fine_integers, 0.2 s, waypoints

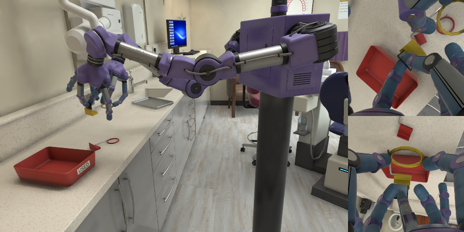R 779 -113 213, 41 31 -86, -25 94 22, 61, tips 0 -46 178, 44 7 177, 0 34 174, -33 0 174. L 839 -45 227, 31 -32 -90, -67 -74 3, 0, tips 0 6 179, 116 0 176, 0 -9 179, -116 0 176. Camera 685 979 471, -18 -93 -32, -98 21 -6
77947,-11286,21336,-2741,26363,3774,6105,0,-4639,17808,4439,729,17730,7,3426,17373,-3344,-46,17429,83914,-4454,22651,26971,-10228,6154,0,0,642,17851,11629,-1,17637,0,-902,17864,-11627,-1,17639

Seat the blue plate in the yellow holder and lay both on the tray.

77920,-11293,21368,-2955,26325,3749,4521,0,-3941,17554,3513,-26,17406,7,3455,17385,-3414,-47,17410,84019,-4510,22413,26970,-10220,6170,0,0,-234,17301,11658,-1,17601,1,427,17092,-11656,-1,17603
